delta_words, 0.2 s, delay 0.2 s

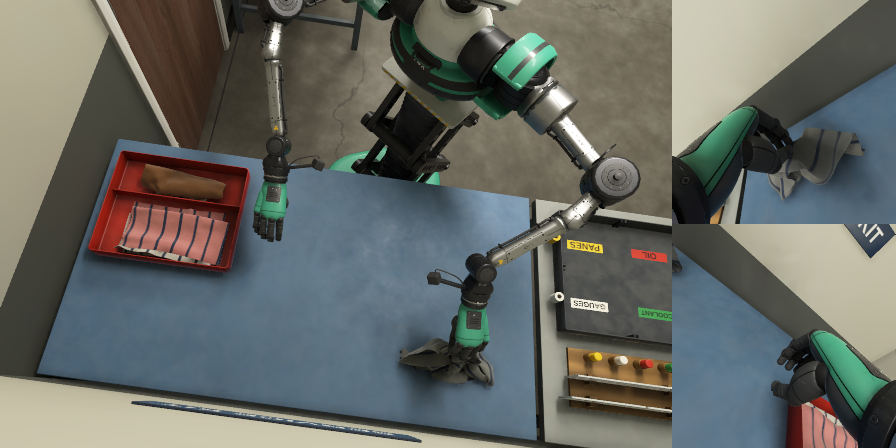R -77 1121 407, -4 94 -34, -10 -35 -93, 25, tips 15 27 124, 21 67 126, 4 67 125, -13 67 122, -28 69 109. L 363 1118 120, -2 97 -24, 5 24 97, 0, tips 17 -45 122, 22 -57 125, 4 -58 124, -13 -53 122, -28 -55 109. Base. Camera 2083, 6 93 36, 100 -7 0

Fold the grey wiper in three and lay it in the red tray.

R right 9 up 1 ccw 1t500500500i500500500m500500500r500500500l500499500 L left 1 up 4 away 5 tipnear 1t502478489i499514495m500507497r500499500l500499500 B500500500
